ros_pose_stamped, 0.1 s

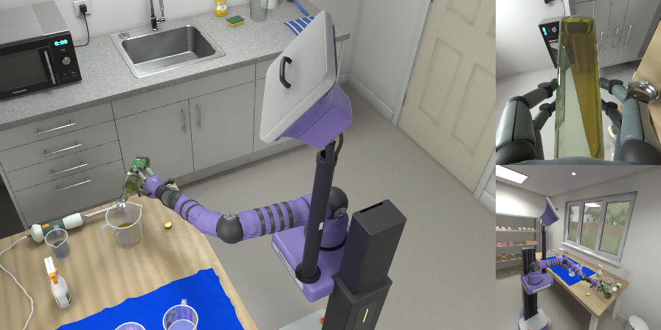R 628 543 988, 92 37 -13, -18 10 -98, 54, tips 19 -35 146, 18 36 146, -18 35 146, -18 -36 146. Camera -876 835 2458, 64 -34 -69, -46 -89 2
pose: {position: {x: 0.6279, y: 0.5428, z: 0.9883}, orientation: {x: -0.587, y: 0.469, z: -0.324, w: 0.575}}
gripper: {position: 0.0545}
thumb: {thumb_x: 0.0185, thumb_y: -0.0349, thumb_z: 0.1464}
index: {index_x: 0.0184, index_y: 0.0355, index_z: 0.1464}
middle: {middle_x: -0.0184, middle_y: 0.0347, middle_z: 0.1463}
ring: {ring_x: -0.0184, ring_y: -0.0357, ring_z: 0.1465}

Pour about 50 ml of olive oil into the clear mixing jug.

pose: {position: {x: 0.6380, y: 0.5450, z: 0.9915}, orientation: {x: -0.582, y: 0.448, z: -0.352, w: 0.580}}
gripper: {position: 0.0396}
thumb: {thumb_x: 0.0185, thumb_y: -0.0070, thumb_z: 0.1374}
index: {index_x: 0.0184, index_y: -0.0055, index_z: 0.1314}
middle: {middle_x: -0.0184, middle_y: -0.0063, middle_z: 0.1313}
ring: {ring_x: -0.0184, ring_y: 0.0052, ring_z: 0.1315}
